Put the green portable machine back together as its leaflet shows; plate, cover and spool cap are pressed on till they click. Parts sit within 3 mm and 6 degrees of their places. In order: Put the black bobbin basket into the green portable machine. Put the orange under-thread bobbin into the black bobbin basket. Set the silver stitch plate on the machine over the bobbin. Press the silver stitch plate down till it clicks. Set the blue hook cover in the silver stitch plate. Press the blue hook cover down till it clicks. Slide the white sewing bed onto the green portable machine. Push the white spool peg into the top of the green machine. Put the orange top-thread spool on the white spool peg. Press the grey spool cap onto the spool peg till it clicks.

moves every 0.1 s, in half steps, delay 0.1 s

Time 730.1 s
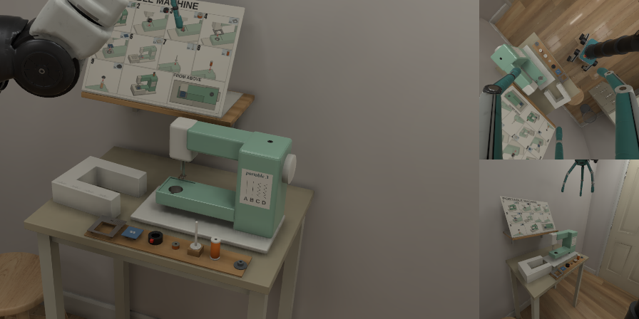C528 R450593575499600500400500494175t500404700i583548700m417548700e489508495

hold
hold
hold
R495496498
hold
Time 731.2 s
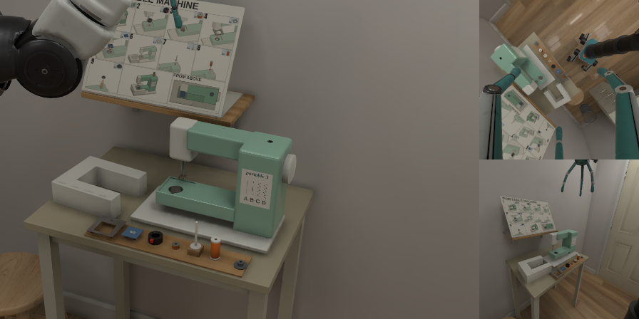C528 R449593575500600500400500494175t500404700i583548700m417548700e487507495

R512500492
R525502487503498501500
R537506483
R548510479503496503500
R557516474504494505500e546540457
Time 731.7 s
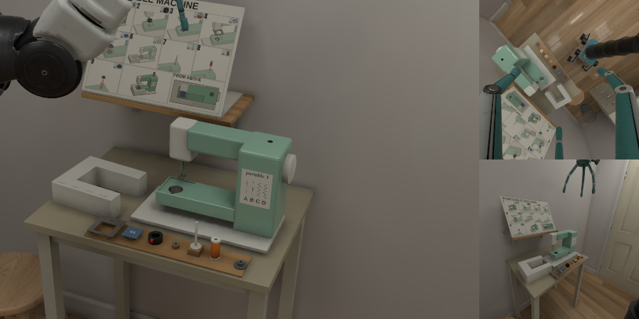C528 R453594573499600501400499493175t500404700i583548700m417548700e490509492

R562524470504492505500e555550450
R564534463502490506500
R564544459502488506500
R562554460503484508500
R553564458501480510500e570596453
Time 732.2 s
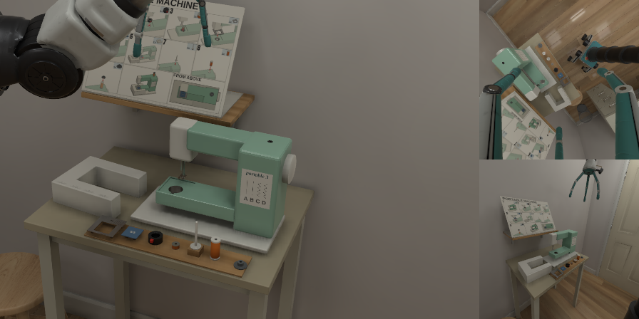C528 R466601567494600503401495486175t500404700i583548700m417548700e501519483

R543574460501476510500e571608461
R529584462501470510500e568616470
R515592470501464510500e564622482
R498596475503458509500e559628494
R481598481503454509500e554630509
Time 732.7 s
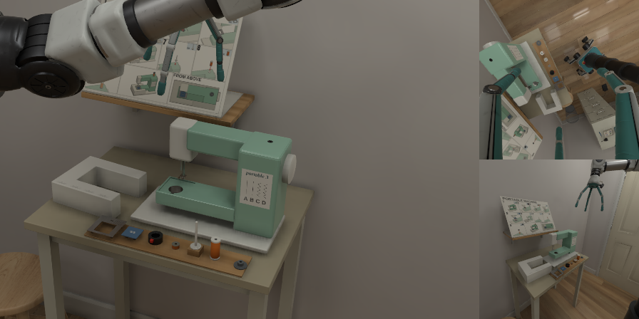C528 R474617560485599503406487467175t500404700i583548700m417548700e515540475

R464598489504448507500e546626524
R452596495506444504500e538620538
R440590504507438502500e531612553
R431582509509436501500e522604564
R426574513508434499500e515590575
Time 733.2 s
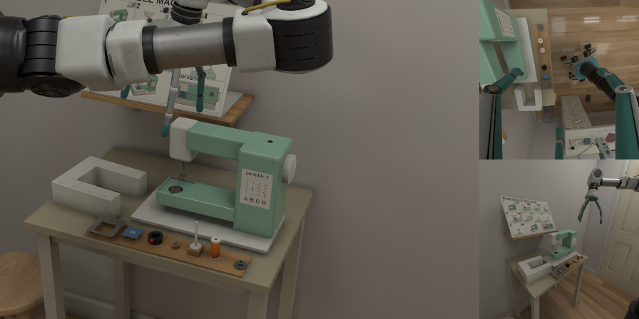C528 R466637558480598500427485434175t500404700i583548700m417548700e524566480

R424564513509432495500e509576582
R427554515512432492500e502558586
R429546516513434489500
R434538516514436487500
R440532516514438487500
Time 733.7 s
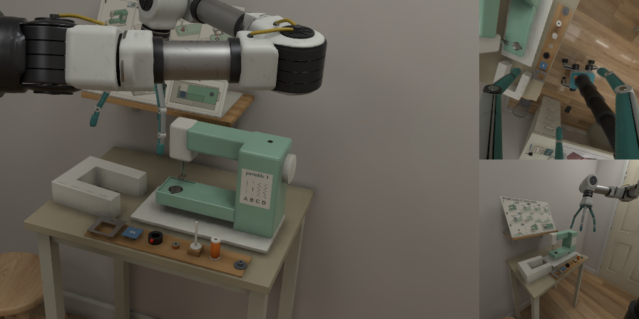C528 R452650562485599498465493407175t500404700i583548700m417548700e526582498

R446524516514442485500
R456518515512448485500e485508567
R463512515511452483500
R470508512511458483500
R476506510510464486500e488482540
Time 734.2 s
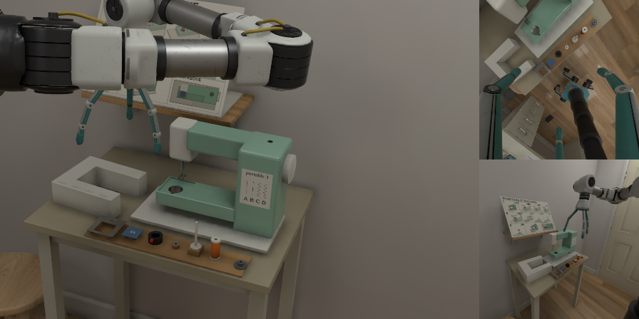C528 R444655566495600503503503400175t500404700i583548700m417548700e522587516

R480504509508470487500
R486500507507476489500
R489500506506482492500
Re499476503
hold
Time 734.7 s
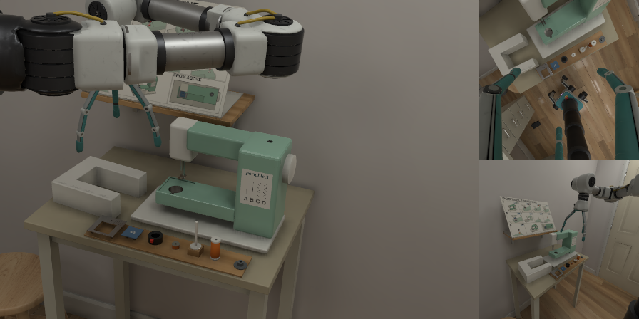C528 R441656568502600508522507403175t500404700i583548700m417548700e519585525

hold
R497498497
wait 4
R497496497
R494496496
hold
hold
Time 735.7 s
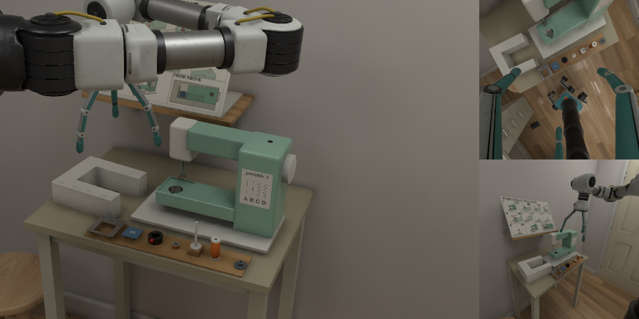C528 R441656568502600508523507403175t500404700i583548700m417548700e519585525

hold
hold
R501508497499484498500t500505500i495497500m505497500
R504522501501466496500t500511500i491495500m509495500e506490487
R511542502499442492500t500512500i490494500m510494500
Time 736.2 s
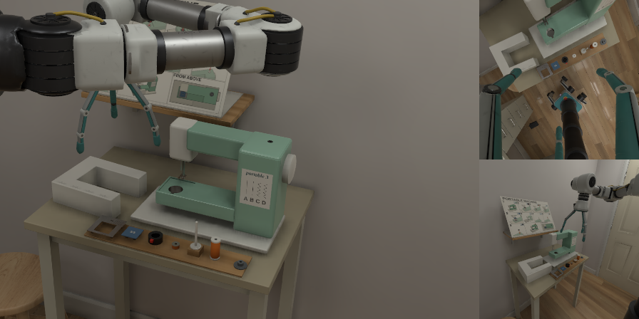C528 R441657568503600508528507404172t500407700i580546700m420546700e519585526

R515556506499424490500t500511500i491495500m510495500
R518568504496412489500t500511500i490495500m510495500
R521572506495406487500t500511500i491495500m509495500
R521576506495406487500t500511500i491494500m509494500
R523580507495404487500t500511500i491494500m509494500
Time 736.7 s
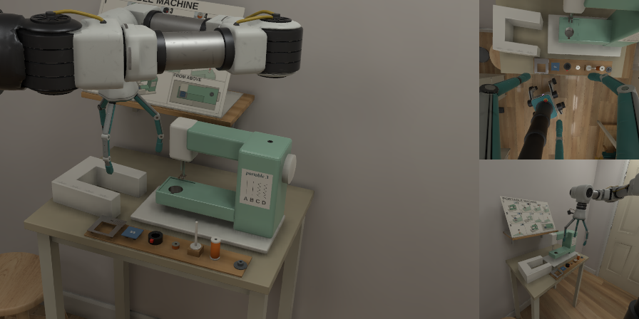C528 R445669570506600508574501433134t500427700i564537700m436537700e519586525

R523584507494404487500t500511500i490494500m510494500
R523586507494404487500t500511500i490495500m510495500e501512497
R525588506493404486500t500511500i490495500m510494500
R524590509493404486500t500511500i490494500m510494500
R526590508491404486500t500512500i490494500m510494500
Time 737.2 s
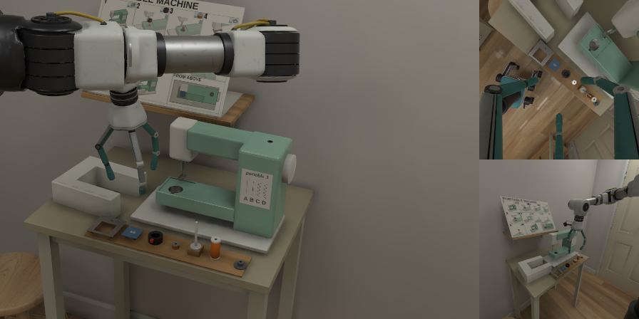C528 R450687572509599508599491495098t500445700i549528700m452528700e518589526

R526592508491404486500t500512500i490494500m510494500
R527590510491406486500t500512500i490494500m510494500
R526592508492406488500t500512500i490494500m510494500e491516516
R526592508492404488500t500512500i489494500m511494500
R528590507492404488500t500513500i489494500m511494500
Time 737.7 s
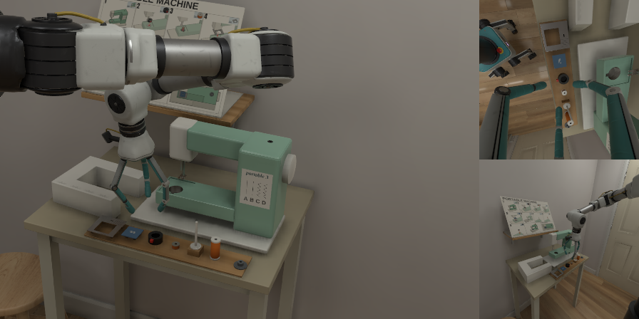C528 R456707574513599509580484558061t500465700i533519700m467519700e516593530

R525588506494410487500t500513500i489494500m511494500
R523584507494422487500t500513500i489494500m511494500
R516570505497446491500t500506500i490494500m510494500
R512554504498470494500t500504500i495497500m505497500
R504532501t500503499i497498499m503498499
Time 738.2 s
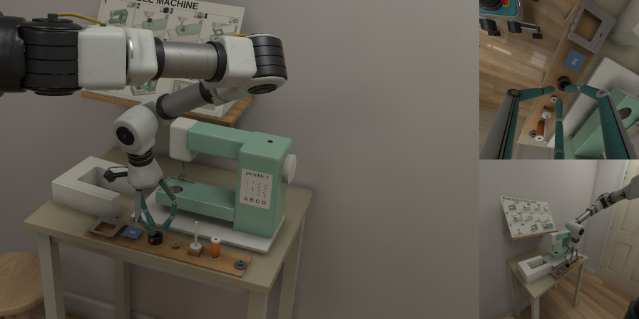C528 R462724576515598512536483592024t500482700i516509700m484509700e513598535

R502514499t500501500i499499500m501499500
hold
hold
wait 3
R500510500501502502500
R503522501
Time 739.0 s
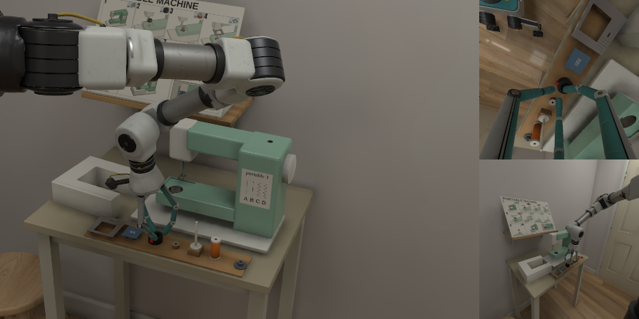C528 R462727576515598512533483593020t500484700i515508700m486508700e512599536

R503528503
R503524501
R500514500
R499506498
hold
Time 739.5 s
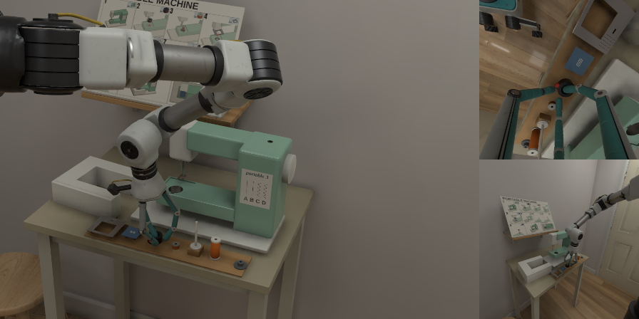C528 R463732577514598512534484593020t500484700i514508700m486508700e511601537

Rt500504500i497498500m503498500
Rt500506500i495497500m505497500
Rt500506500i495497500m505497500
Rt500506500i495497500m505497500
Rt500506500i495497500m505497500
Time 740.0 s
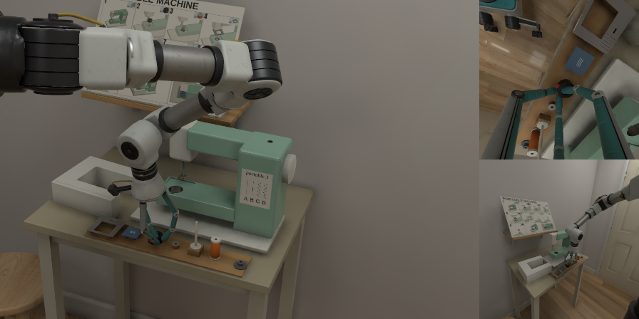C528 R463732577514598512534483592009t500489700i510506700m490505700e511601537

Rt500501499i499500499m502500499
Rt500505498i493496497m506497497
Rt500509496i487492494m511495495
Rt500512496i484490493m514493494
Ri484489493
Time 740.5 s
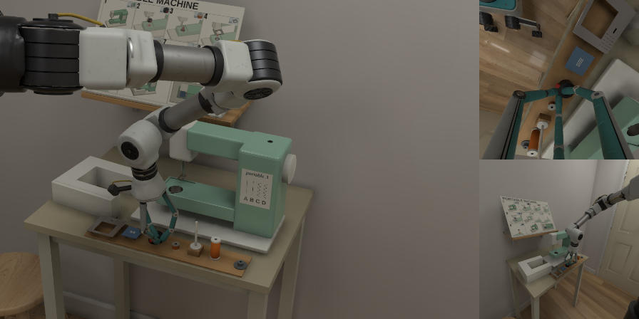C528 R463732577514598512534483592005t500493699i509506700m493503699e511601537

hold
Rt500509496i485490493m513495495
Rm513496495
hold
hold
R498482501
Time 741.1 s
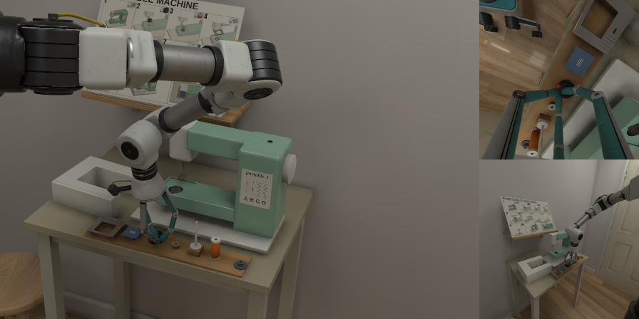C528 R463732577514598512534483592003t500493699i509506700m494503699e511601537

R499466504
R503440520504500499500
R509422537508500497500i485489493m513497495
R512408559511500496500e517458482
R518404576513500495500
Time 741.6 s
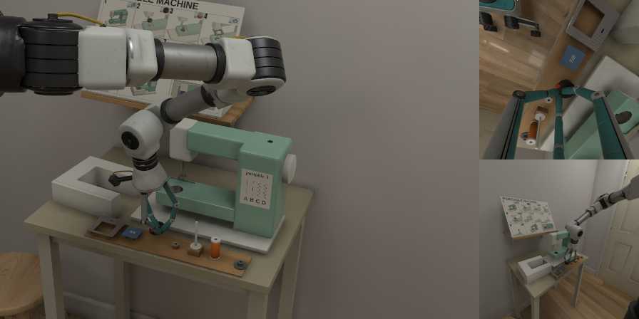C528 R464725580515598514534482592003t500493698i509506700m494503699e513598535

R519418593513500495500
R524440602513500494500
R526468601
R526490595
R521502575504498499500
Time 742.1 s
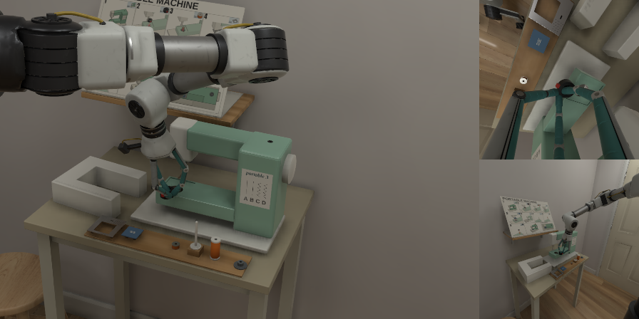C528 R469710599518596522533473590003t500493698i510506700m494503699e513593535

R514506554t500508498m513498496
R508504529
R503500514502500499500
hold
hold
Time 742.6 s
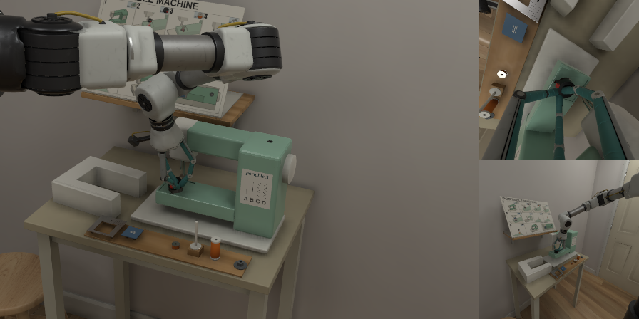C528 R472711610518596523533472590004t500493699i510505700m494504699e511593540

hold
hold
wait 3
R503504497503500508500
R507508496507502514500
R506512494507502514500t501508497i483489492m512498496
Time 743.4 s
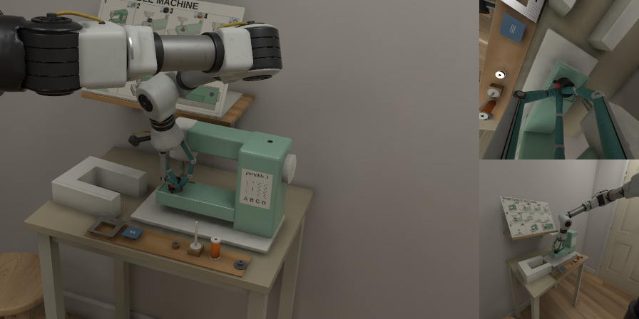C528 R472712611516596524533472590004t500493699i510505700m495504699e511594539

R502512493
R499510496498500505500
R497506499493500504500
R499504503485500505500
R501502504481500506500
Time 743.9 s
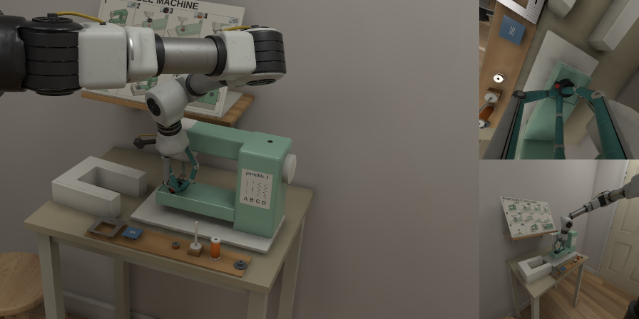C528 R473714611511597524536474590004t500493699i510505700m494504699e513594536

R499500504485500505500
R498498501491500503500
hold
hold
hold
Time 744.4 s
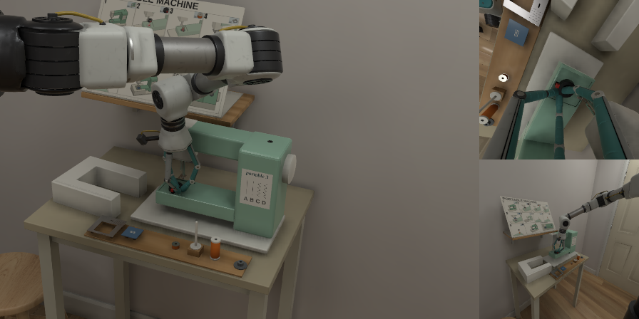C528 R473715611508598516536482591004t500494699i510505700m495504699e511595539

hold
Rt500504498i491495496m506499498
Rt500501500i500500501m500500501
Rt500499500i501500500m499501500
Rt500498500i501500500m499501500
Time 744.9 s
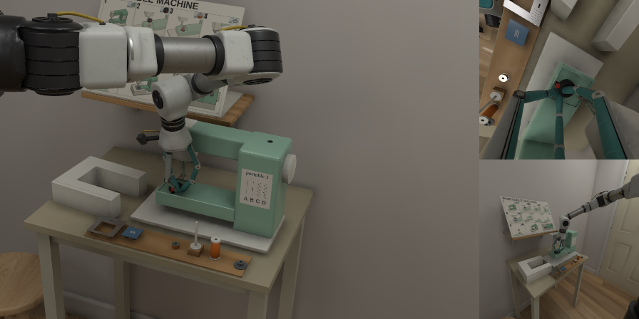C528 R473715611508598516537483591006t500493699i511507701m494504700e511595539

Rt500497500i501500499m498501499
Rt500497500i502501499m497502500
Rt500494500i504503499m494503500
Ri502502499
R497498499t500495500i500501500
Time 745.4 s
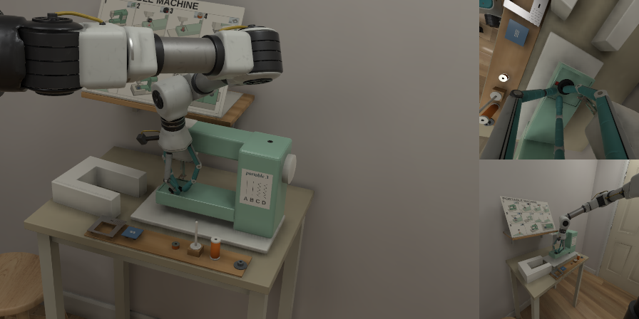C528 R473715611508598516537483591016t500488699i515509699m489507699e511595539

Rt500497501i499499500
Rt500497501m499500500
Ri499499500
Rt500497501
hold
Rt500496501
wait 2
R495488491t500496502
R494478483500502500500
R490474465501512502500
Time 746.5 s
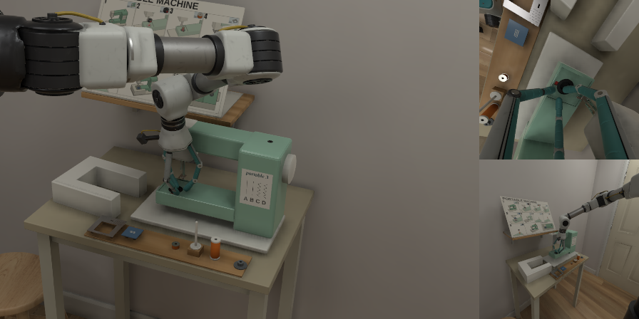C528 R473715611508598516537483591019t500484699i514508699m486508699e511595539

R486478446499522503500e518484473
R480486422498534505500t500502499
R476492407496544506500
R479496408496544506500t500503499
R484498421498540505500
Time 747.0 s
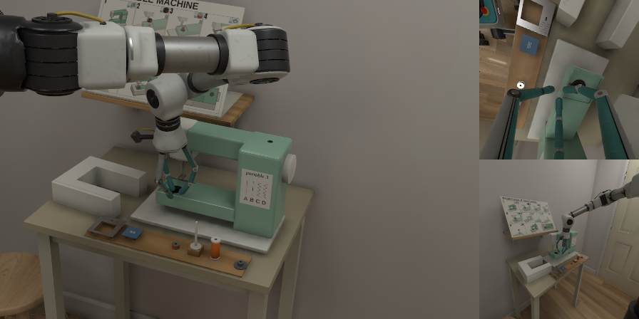C528 R470711599508599513552484584020t500483700i514508699m486508699e515593533

R496500446497534503500
R504504467497526503500
R507504485499518503500
hold
hold
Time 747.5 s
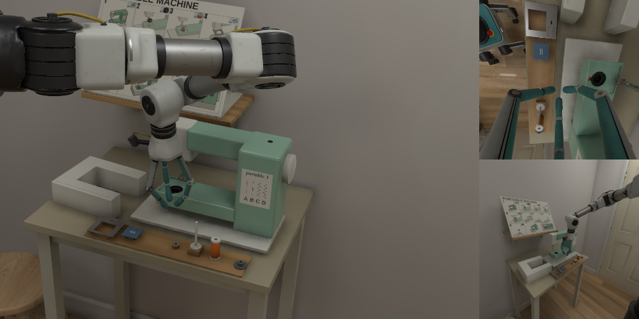C528 R469712589508599510570488570019t500484700i514508699m486508699e517593528

hold
hold
Rt500496501i504502502m496502502
R497496497t500477505i520512506m480512506
Rt500448506i545526506m455526506
Rt500438500i558534499m442534499
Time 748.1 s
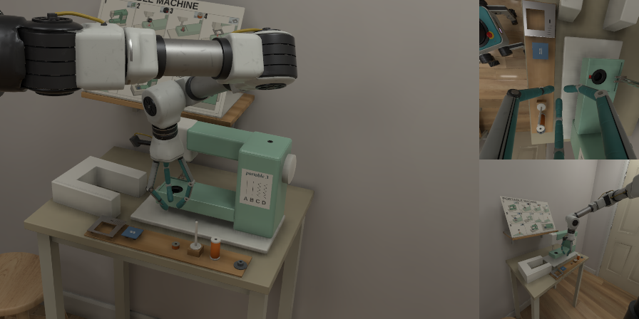C528 R470712588507599510571488569033t500477702i520511702m480511702e517593528

Rt500446494i548528494m452528494
hold
hold
hold
hold
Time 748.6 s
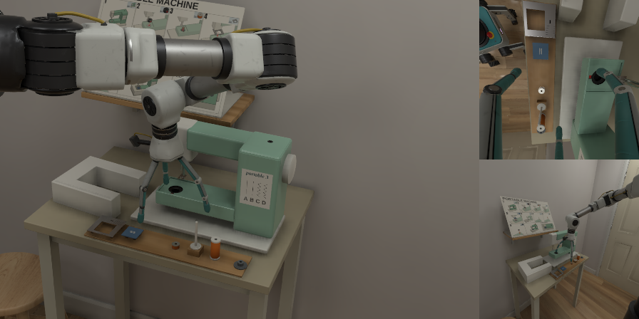C528 R470712588508599510571488569175t500404700i583548700m417548700e517593528

R497492491498506501500t500505500i496497500m504498500
R495484480499514503500t500511500i491495500m509495500
R494476470499524503500t500512500i491495500m510494500
R494472464499530504500t500511499i491495499m509495499
R495472460498536505500t500511500i491495500m509495500
R496478457498540507500t500512500i491495500m509494500
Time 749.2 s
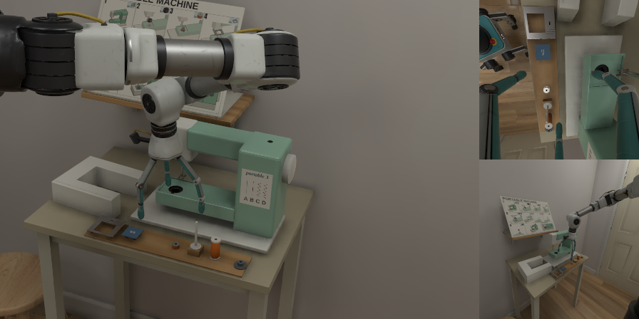C528 R469709585507599508578489561153t500418700i572542700m429541700e519592525

R501494460496546508500t500513500i490494500m510494500
R504512463496550508500t500512500i491494500m510494500
R508526474496548506500t500512500i491494500m510495500
R509536482498542505500t500512500i490494500m510494500
R509542490497534503500t500512500i490495500m510494500
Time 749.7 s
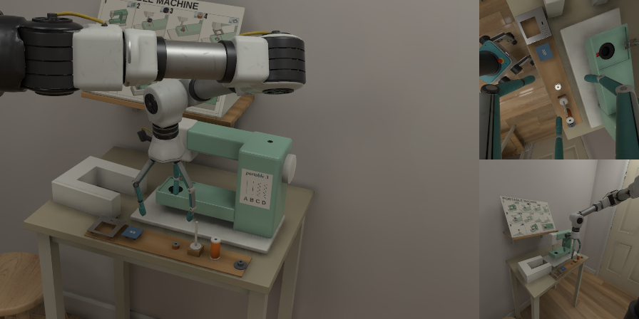C528 R470709577504600505594495534116t500438699i557533700m444532700e521592519

R510544492497530503500t500512500i490495500m510494500
R511544494497530503500t500512499i490494500m510494500
R511544494499530503500t500512489i490494500m510494499
R511544494499528503500t500512478i490494492m510494488e497506510
R511544494499528503500t500512471i489494481m510494478
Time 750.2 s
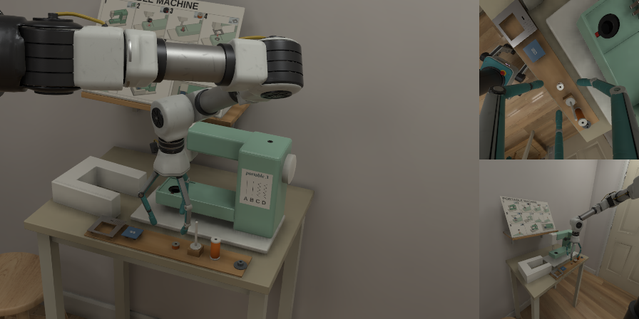C528 R472718576502600501599498511077t500458696i541524700m460523699e520595521

R509542497499524503500t500511480i490494471m510494471
R508540497499520503500t500511491i491495477m509495480
R503538497499514503500t500509498i492495487m509495490
R501534496i491495496m508496498
R501532497t500504499i498499498m502499499
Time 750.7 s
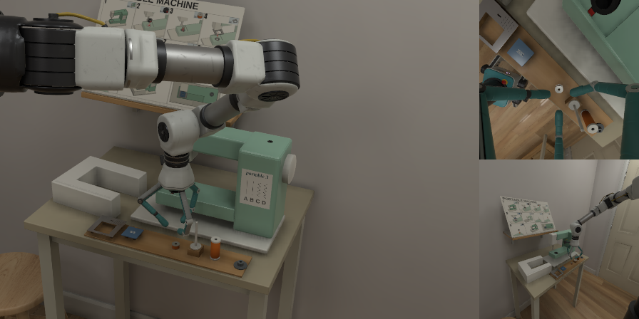C528 R474728575500600500600500495038t500478668i524514668m477513668e518597524

R499530496t500505497i496498497m504498497
R497528499502502499500t500501500i499500500m501500500
R497524499t500501499i496498499m504498499
R497516497t500497502i500500502m500500502
R499508496500500500500i500499501
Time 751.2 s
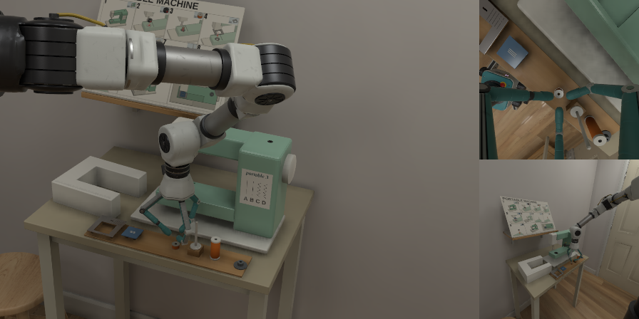C528 R474734575500600500600500492026t500482666i518511666m483510667e517600527

hold
R497498499
hold
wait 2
R497508499
R497518499
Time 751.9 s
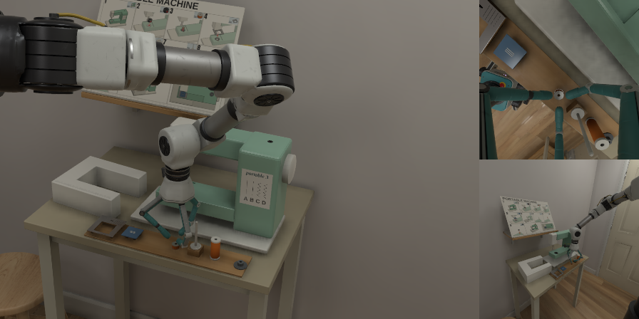C528 R474736575500600500600500492027t500480668i518510667m483510668e516600527

R499524498
R499522496
R499514496
hold
hold
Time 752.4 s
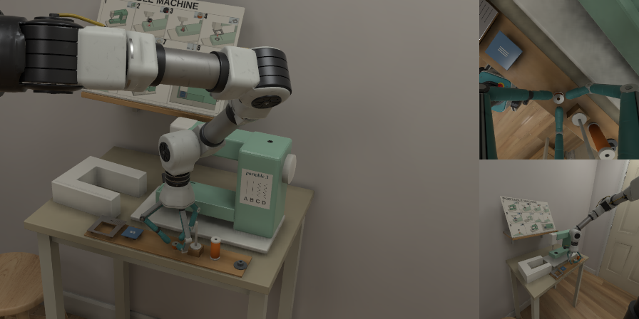C528 R474740575500600500600500492027t500480668i518510667m483510668e515602529

Rt500503500i497499500m503498500
Rt500509500i493496500m507496500
Rt500501499i499500499m501499499
Rt500503498i496498498m504497498
Rt500504500i497498500m504498500
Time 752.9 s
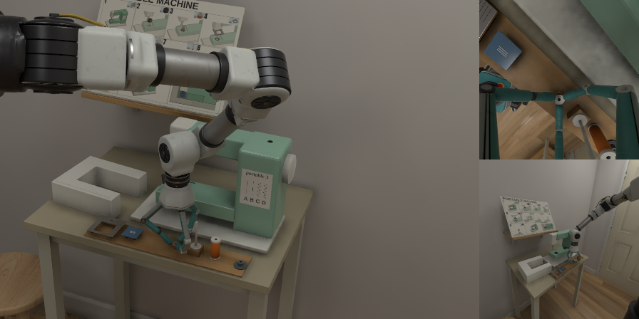C528 R474740575500600500600500492016t500486667i513507667m487507668e515603529

Rt500504501i497498501m504498501
Rt500503501i501501501m499501501
Rt500500499i499500499m502498498
Rt500502498i496498498m505497497
Rt500502499i496498499m505497498
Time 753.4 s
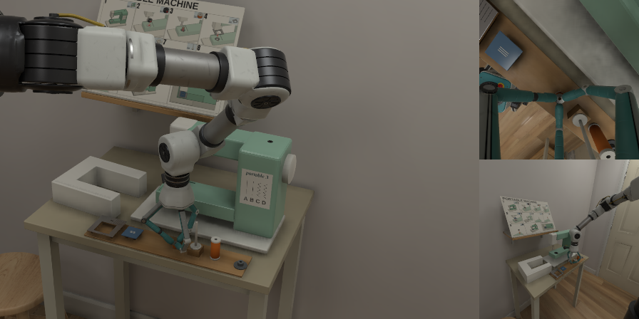C528 R474740575500600500600500492012t500489667i512507667m489507668e515603529

Rm503498499
Rt500502500i498499500m502499500
Rt500500502i500500502m498501502
Rt500500501i499499501m501499501
Rt500499501i501500501m498501501
Ri501500501m498501501
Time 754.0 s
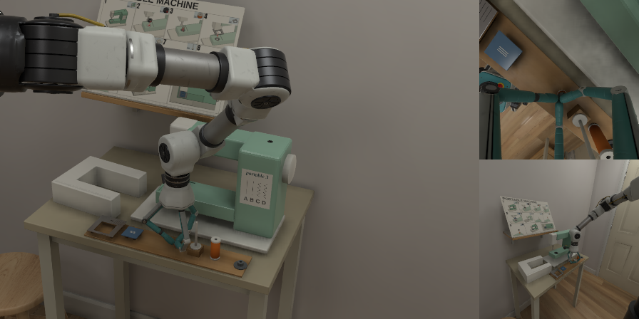C528 R474740575500600500600500492004t500491667i507504667m493504667e515603529

hold
R497494499t500497501i505503502m495503502
R499490498i506503502m495503502
R499488498t500495500i508505501m492504501
Rt500492500i508505500m493504500
Ri505503499m495503499
hold
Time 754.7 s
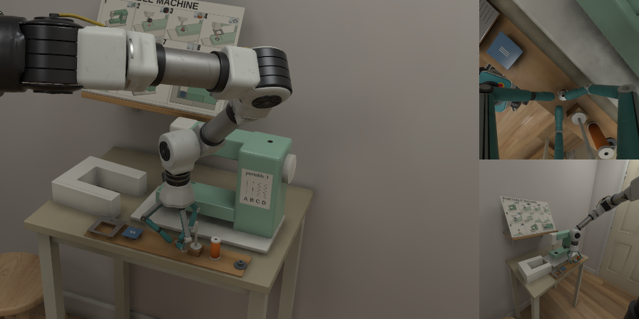C528 R474739575500600500600500493024t500483668i517510668m483509668e516602529

hold
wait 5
R501498502500512500500
R503498508500524500500
R505500509500528500500
R505502509500526500500
